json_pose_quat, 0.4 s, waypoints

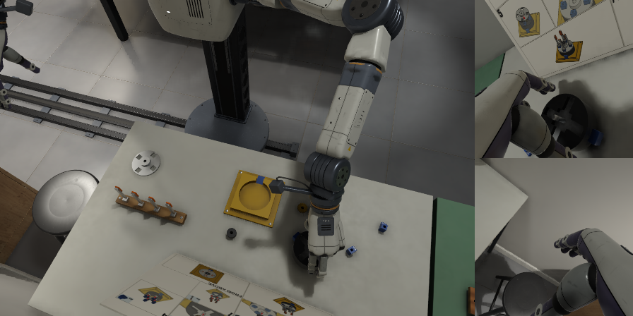R 540 -253 290, 0 0 -100, 100 0 0, 96, tips 15 -12 123, 21 106 124, 4 106 125, -13 107 122, -28 104 102. L 641 512 65, 0 0 -100, -94 -33 0, 96, tips 15 12 123, 23 -102 126, 6 -106 125, -10 -41 66, -22 -39 60. Camera 850 448 834, -44 -21 -87, -32 94 -7
{"right": {"position": [0.540, -0.253, 0.290], "rotation": [0.000, -0.707, -0.707, 0.000], "gripper": 0.096, "thumb": [0.015, -0.012, 0.123], "index": [0.021, 0.106, 0.124], "middle": [0.004, 0.106, 0.125], "ring": [-0.013, 0.107, 0.122], "little": [-0.028, 0.104, 0.102]}, "left": {"position": [0.641, 0.512, 0.065], "rotation": [0.000, -0.816, 0.578, -0.001], "gripper": 0.096, "thumb": [0.015, 0.012, 0.123], "index": [0.023, -0.102, 0.126], "middle": [0.006, -0.106, 0.125], "ring": [-0.010, -0.041, 0.066], "little": [-0.022, -0.039, 0.060]}}

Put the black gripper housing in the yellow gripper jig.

{"right": {"position": [0.541, -0.253, 0.290]}, "left": {"position": [0.641, 0.512, 0.039], "rotation": [0.001, -0.816, 0.578, 0.000], "index": [0.023, -0.106, 0.124], "middle": [0.007, -0.106, 0.125], "ring": [-0.010, -0.040, 0.066], "little": [-0.021, -0.039, 0.060]}}
